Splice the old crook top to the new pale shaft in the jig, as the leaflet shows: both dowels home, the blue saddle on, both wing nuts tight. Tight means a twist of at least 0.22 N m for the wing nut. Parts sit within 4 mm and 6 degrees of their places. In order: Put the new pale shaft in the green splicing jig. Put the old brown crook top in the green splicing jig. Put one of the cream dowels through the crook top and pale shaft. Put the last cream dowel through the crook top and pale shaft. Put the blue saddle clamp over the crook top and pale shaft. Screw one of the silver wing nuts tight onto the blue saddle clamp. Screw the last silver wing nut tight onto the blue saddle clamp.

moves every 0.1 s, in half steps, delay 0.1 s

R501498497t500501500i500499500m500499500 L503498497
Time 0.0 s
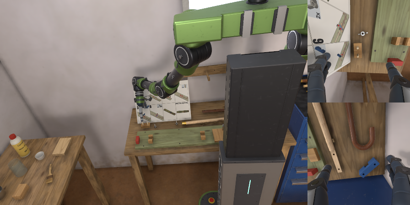C537 R646757586500600500509500600126t500425646i512574647m488574647e641670523 L440757566500600500491500400126t500575645i512426647m488426647e490676515

R503502497503500501500t500509500i500491500m500491500
R504508498506500500500t500512500i500488500m500488500
R507522497514502498500t500511499i500489499m500489499 L501496497
R511534495523504497500t500510499i500490499m500490499
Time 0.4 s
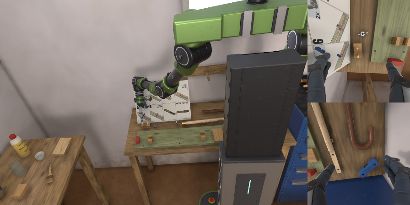C537 R647758587500600502509498600111t500435646i512563647m488563647e641671522 L440757566500600500491500400126t500575645i512426647m488426647e490676515

R516540482531504496500t500511500i500489500m500489500
R522538469537506495500t500512500i500488500m500488500
R527526445542508496500t500512500i500488500m500488500
R528508421542510496500t500512500i500488500m500488500
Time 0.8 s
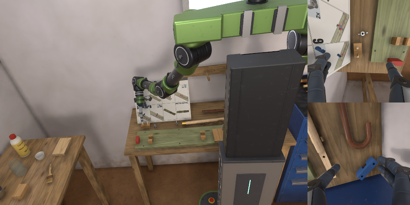C537 R649765584503598520512479597084t500449645i512550647m488550647e641681510 L440757566500600500491500400126t500575645i512426647m488426647e490676515

R528492400539510495500t500512500i500488500m500488500
R527482387536510494500t500512500i500488500m500488500
R525482392534510492500t500512500i500488500m500488500
R521488405530508494500t500512500i500488500m500488500
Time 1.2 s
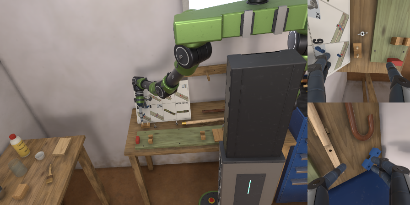C537 R654763568508590542517457589055t500464646i512535647m488535647e638695479 L440757565500600500491500400126t500575645i512426647m488426647e490676515

R516496428524506494500t500503500i500498500m500498500
R512502452517504495500t500511497i500492498m500492498
R509504475510504498500t500502500i500499500m500499500
Rt500510498i500492499m500492499
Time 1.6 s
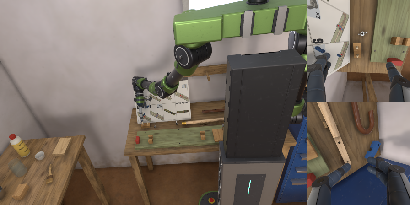C537 R657762556512583554518445581035t500475644i512526646m488526646e635697458 L440757565500600500491500400126t500575645i512426647m488426647e490676516

Rt500499501i500498501m500498501
R501500497t500505499i500496499m500496499
Rt500497502i500501501m500501501
Rt500497501
R501498497t500497501
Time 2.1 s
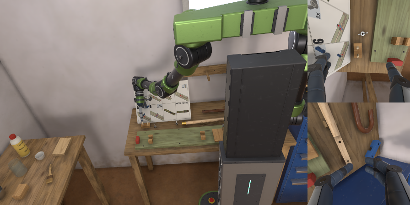C537 R657763556512583555519444581028t500478645i512523646m488523646e634697455 L440757566500600500491500400126t500575645i512426647m488426647e490676516

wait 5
R503500497
hold
hold
hold
hold
B501500500
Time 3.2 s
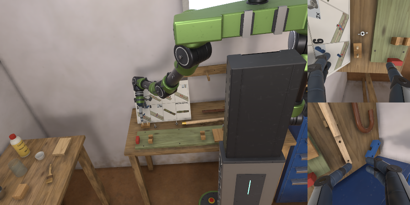C537 R658763556512583555519444581032t500475646i512524647m488524647e634697455 L440757566500600500491500400126t500575645i512426647m488426647e490676516

hold
B501501501
B499507504
B496518511
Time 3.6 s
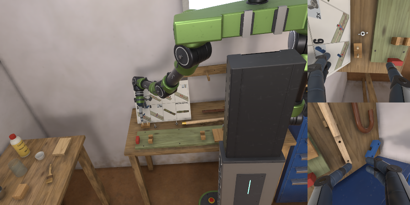C537 R657763556512583555519444581032t500475646i512524647m488524647e634697456 L440757566500600500491500400126t500575645i512426647m488426647e490676516

B491530520
R491494495501500497500 B488541527
B485549532
B484554535
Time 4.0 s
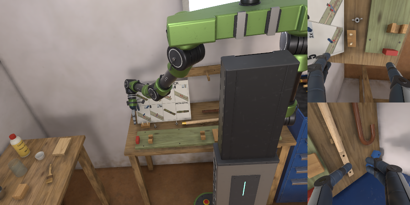C537 R641763558509583555515444581032t500475646i512524647m488524647e622697456 L423756556500600500496500400126t500575645i512426647m488426647e474676509

B483555537
B484553535
B486547532
B489539526
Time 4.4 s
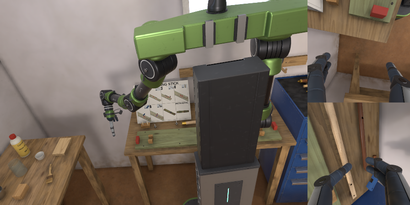C537 R603762558504583556506444582032t500475646i512524647m488524647e596697455 L386757534501600500507500400126t500575645i512426647m488426647e444676492

B492528519
B495516511
hold
hold
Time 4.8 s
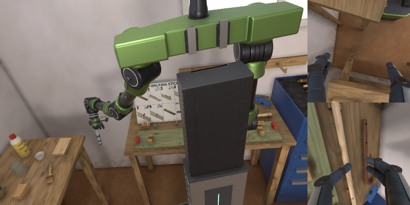C537 R583762557501582557501443582032t500475646i512524647m488524647e582697454 L368757519501600500513500401126t500575645i512426647m488426647e429676481

hold
hold
hold
hold
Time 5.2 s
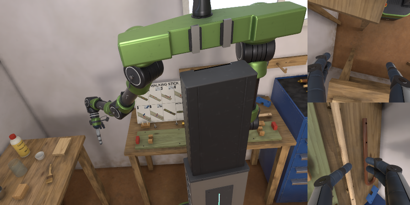C537 R584763557500583556501444583032t500475646i512524647m488524647e583697454 L370756520500600500513500401126t500575645i512426647m488426647e429676482

hold
hold
hold
hold
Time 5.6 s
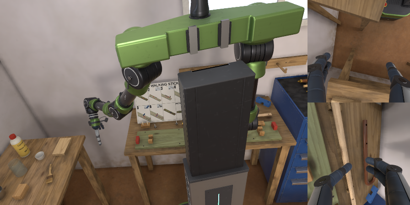C537 R583762557501583556501444583032t500475646i512524647m488524647e582697454 L369757519500600500513500401126t500575645i512426647m488426647e428676481

R502504499496500500500
R499510498491500499500
R496526502483500501500
R497540503477500501500
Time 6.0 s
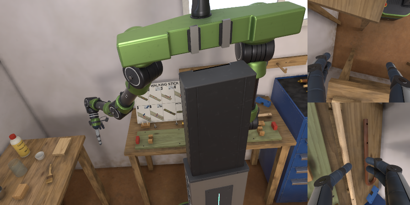C537 R583763557501584555501445584032t500475646i512524647m488524647e583697455 L369757520500600500513500401126t500575645i512426647m488426647e428676482

R495550504472500501500
R497550503470500502500
R499540503477498501500
R500526500484498502500
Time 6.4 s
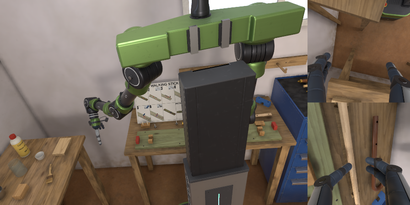C537 R582772557501591541501459591032t500475646i512524647m488524647e583697466 L369757520500600500513500401126t500575645i512426647m488426647e428676482

R499514498492500501500
hold
hold
hold
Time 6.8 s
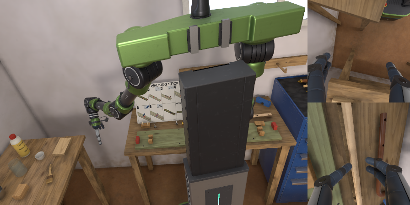C537 R582775558500594534501466594032t500475646i512524647m488524647e583696471 L369757520500600500513500401126t500575645i512426647m488426647e429676481

hold
hold
hold
R501506497
R501514497
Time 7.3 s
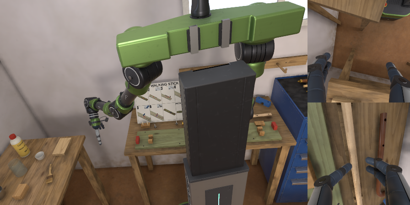C537 R582775558500594534501466594032t500475646i512524647m488524647e583696471 L369757520500600500513500401126t500575645i512426647m488426647e428676482

R501530497
R501540497
R501544497
R502542499
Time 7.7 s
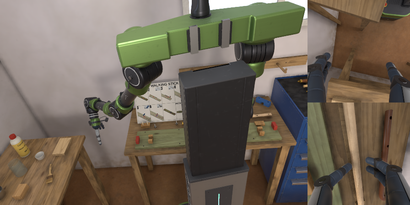C537 R582781557500594534501466594032t500475646i512524647m488524647e582696472 L369757519500600500513500401126t500575645i512426647m488426647e428676482

R502532499
R501520497
hold
R501504497
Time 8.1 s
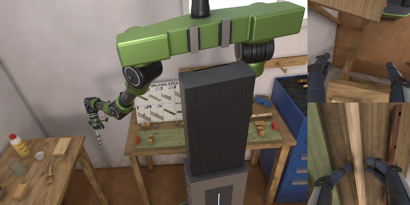C537 R582786558500594534501466594031t500476645i512524647m488524647e582696475 L369757520500600500513500401126t500575645i512426647m488426647e428676482

Rt500504501i500494500m500494500
hold
Rt500504501i500494500m500494500 L502498499
Rt500505500i500499500m500499500
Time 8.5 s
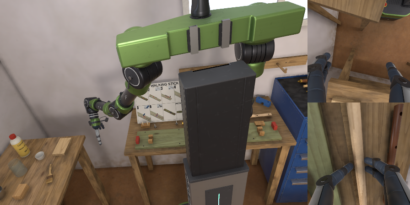C537 R582786557500594534501466594024t500479646i512520647m488520647e582696475 L369757519500600500513500401126t500575645i512426647m488426647e428676482

Rt500506500
Rt500504499i500496499m500496499
Rt500509496i500489496m500489496
Rt500516492i500484494m500484494
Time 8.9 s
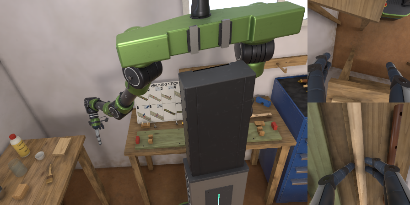C537 R582786557500594534501466594022t500481646i512520647m488520647e582696475 L369757519500600500513500401126t500575645i512426647m488426647e428676482

Rt500521490i500482493m500482493
Ri500486495m500486495
hold
hold
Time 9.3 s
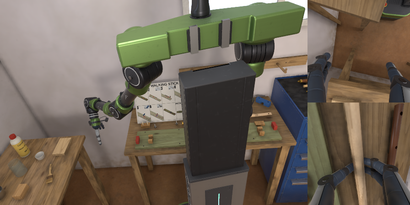C537 R582787558500594534501466594015t500484644i512516645m488516645e582696475 L369757520500600500513500401126t500575645i512426647m488426647e428676482

hold
Rm500486495
R502496499
R501490497
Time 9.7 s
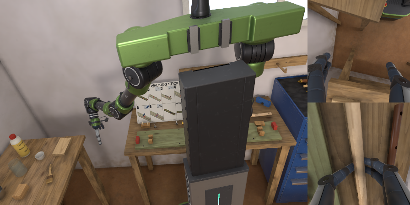C537 R582787558500594534501466594014t500485644i512516646m488516646e582696475 L369757519500600500513500401126t500575645i512426647m488426647e428676481

R501478497
R501464497
R503448497
R504436498
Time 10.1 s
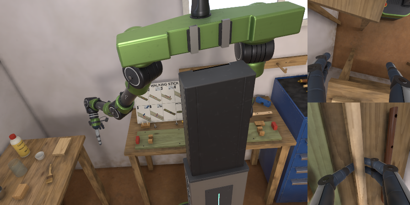C537 R582783557500594534501466594014t500485644i512516646m488516646e582696473 L369757520500600500513500401126t500575645i512426647m488426647e428676481

R502436499
R502450499
R501468497
hold
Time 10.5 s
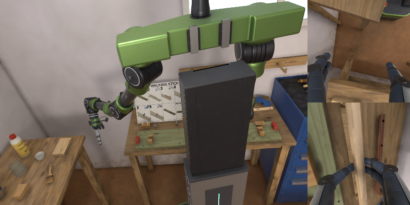C537 R582773557500594534501466594014t500485643i512516646m488516646e582696470 L369757519500600500513500401126t500575645i512426647m488426647e428676482

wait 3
Rt500516493i500485494
hold
hold
R493496494
R482494488502500499500
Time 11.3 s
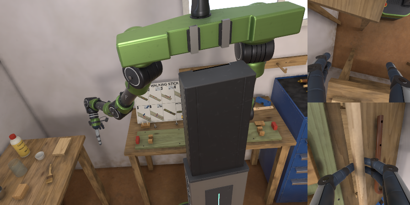C537 R582772557500594534501466594014t500485644i512516646m488516646e582696470 L369757519500600500513500401126t500575645i512426647m488426647e428676482

R461488479504500500500
R445484471506500500500
R425480460506500500500
R411478453507502501500
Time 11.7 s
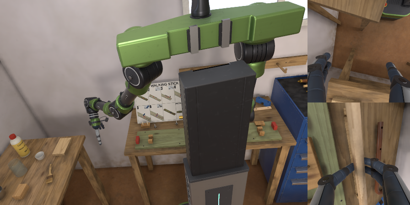C537 R576770555500593536501464593014t500485644i512516646m488516646e582697466 L369757520500600500513500401126t500575645i512426647m488426647e428676481

R402478446505502502500
R401478444505502502500
R403480443
R403482443
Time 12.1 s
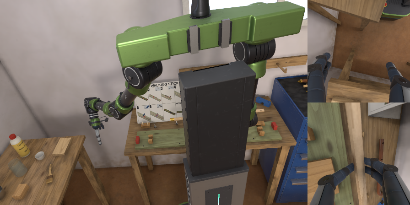C537 R559766546501592539502461592014t500485644i512516646m488516646e582697457 L369757519500600500513500401126t500575645i512426647m488426647e428676482

R402486441
R402490441499500503500
R401496444497502503500
R402502446494502502500
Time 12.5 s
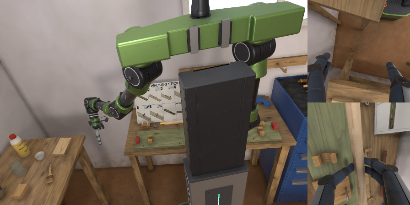C537 R542764536501592540502460592014t500485644i512516646m488516646e583697454 L369757519500600500513500401126t500575645i512426647m488426647e428676482

R399510449
R400520453494500502500
R401532459494500502500
R404540466494502502500
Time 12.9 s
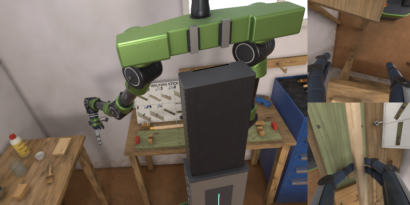C537 R524766527501593538503462592014t500485644i512516646m488516646e581697457 L369757519500600500513500401126t500575645i512426647m488426647e428676482

R416544474494502502500
R430544482
R450534488497500503500t500508497i500493498m500492498
R467524494t500507498i500494499
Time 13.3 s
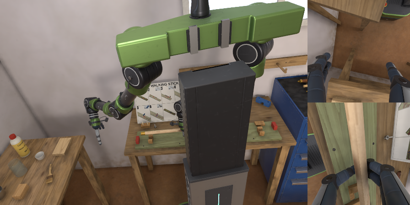C537 R508773522502594535505465593000t500497639i512505642m488505642e573697464 L369757520500600500513500401126t500575645i512426647m488426647e429676482

R483510496i500494499m500494498
R495504498t500490505i500507503m500506503
Rt500497502i500502501m500501501
Rt500491504i500507503m500503503
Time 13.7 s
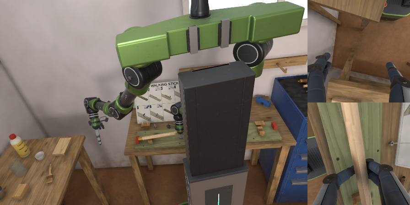C537 R503777521501594535505465594000t500496641i512505643m488505643e570696466 L369757519500600500513500401126t500575645i512426647m488426647e429676481

Rm500503502
Rt500503499i500498500m500499499
Rt500514494i500490496m500491496
Rt500519490i500486493m500487493
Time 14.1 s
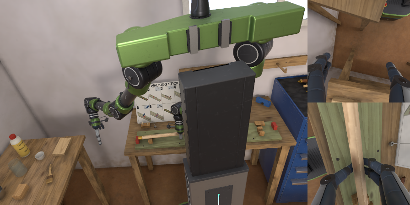C537 R503777521500594535505465594005t500488645i512511646m488509646e570696466 L369757519500600500513500401126t500575645i512426647m488426647e429676482

Rt500514493i500488495m500489495
Rt500511495i500491496m500491496
hold
Rt500490505i500507504m500503504
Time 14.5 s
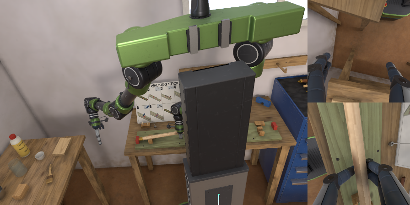C537 R503777521500594535505465594000t500497641i512504643m488503643e570696466 L369757519500600500513500401126t500575645i512426647m488426647e429676482

Rm500502504
Rt500493503i500505502m500502502
Rt500507497i500495498m500497498
Rt500518492i500488495m500491495
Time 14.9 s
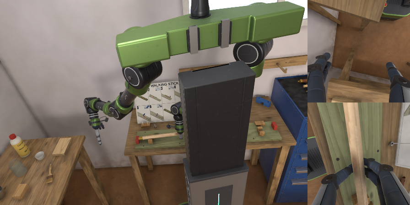C537 R503777521500594535505465594003t500488645i512510647m488506647e570696466 L369757519500600500513500401126t500575645i512426647m488426647e429676482

Rt500521489i500485493m500488493
Rt500514492m500489494
Rt500512493i500489495m500489494
Rm500489495
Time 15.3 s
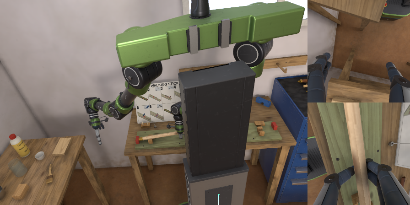C537 R503777521500594535505465594000t500498641i512504644m488503644e570696466 L369757519500600500513500401126t500575645i512426647m488426647e429676482

hold
R501498497498500501500
R503500497496500500500
R504502498491500499500
R504506498485500500500t500512494
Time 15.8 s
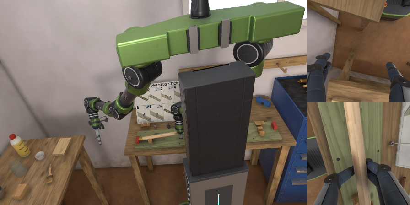C537 R503777521500594534505466594000t500498641i512503644m488502644e569696466 L369757519500600500513500401126t500575645i512426647m488426647e429676482

R502508499478500500500
R504512498472500501500
R504512498470500502500
R504514498470498502500i500489495
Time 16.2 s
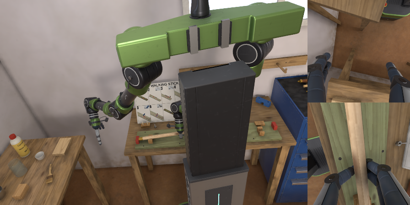C537 R504779521501597522505478597000t500498642i512503644m488502644e566695470 L369757519500600500513500401126t500575645i512426647m488426647e429676482

R504512498472498501500
R504512498474500500500
R504512498477500501500m500489494
R503512497479500502500
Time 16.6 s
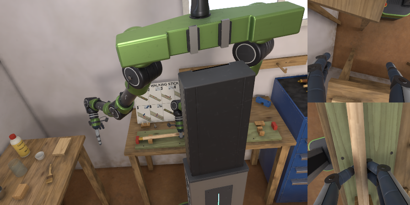C537 R504782520500600505504495600000t500498642i512503644m488502644e561692478 L369757520500600500513500401126t500575645i512426647m488426647e429676481

R503510497483500501500t500513493
R503506497487500501500
R504504498491500499500t500509495i500492496m500491496
R504502498t500503499i500497499m500497499
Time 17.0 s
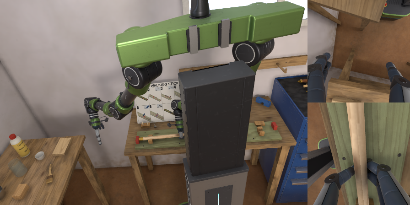C537 R504784520500600494504506600000t500498642i512503644m488502644e557690484 L369757520500600500513500401126t500575645i512426647m488426647e429676481

R504500498498500501500t500499500i500501500m500501500
R502496499t500498500i500502500m500502500
Rt500501499i500499499m500499499
R500494500t500500499i500500499m500500499
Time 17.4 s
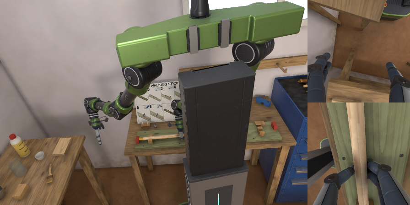C537 R504784520500600491504509600000t500496642i512505645m488504645e556689485 L369757519500600500513500401126t500575645i512426647m488426647e429676481

R500496500t500497500i500503500m500503500
R499494503t500490502i500509501m500510501
R499494503t500492502i500507501m500507501
R500492504t500485502i500515501m500515501
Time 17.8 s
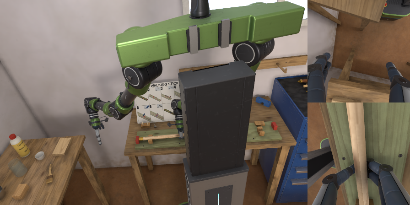C537 R504784520499600491504509600000t500492643i512509645m488508645e556689485 L369757519500600500513500401126t500575645i512426647m488426647e429676481

R500490504t500490502i500510501m500510501
R499488503t500486501i500515500m500515500
R500488500t500491501i500508500m500509500
R501486497m500505500
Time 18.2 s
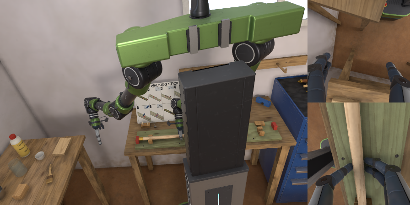C537 R503782521499600491504509600028t500477645i512523646m488522646e556688486 L369757519500600500513500401126t500575645i512426647m488426647e429676481

R503486497i500501500
R502488499
hold
hold
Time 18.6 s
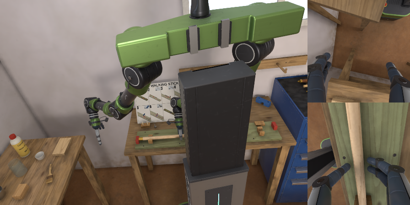C537 R503780521499600491504509600039t500472646i512527646m488527646e557689485 L369757519500600500513500401126t500575645i512426647m488426647e429676481

hold
hold
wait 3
R503492497
R503484497
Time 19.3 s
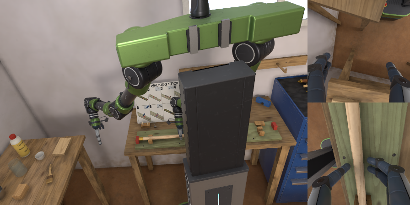C537 R503780521499600491504509600039t500472646i512527646m488527646e557689485 L369757519500600500513500401126t500575645i512426647m488426647e429676481

R504472498500502500500
R504466500500506500500
R509464507500512500500
R514468512502520499500
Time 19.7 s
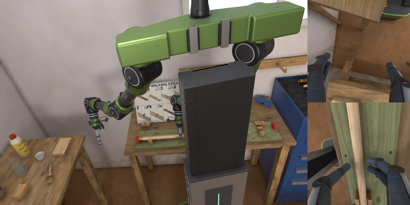C537 R504775521499600491507509599039t500472646i512527646m488527646e558690483 L369757519500600500513500401126t500575645i512426647m488426647e429676481

R523478519502530499500
R529488523502540499500
R533494527502544499500
R536498528502546499500
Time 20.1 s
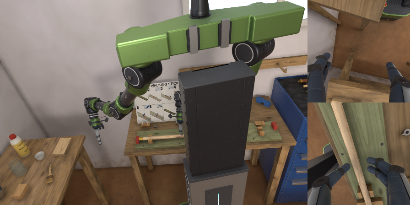C537 R507772525498600493525508596039t500472646i512527646m488527646e563692481 L369757519500600500513500401126t500575645i512426647m488426647e429676481

R538498530502548499500
R543496530504548498500
R546496528504548498500
R549494529502546499500
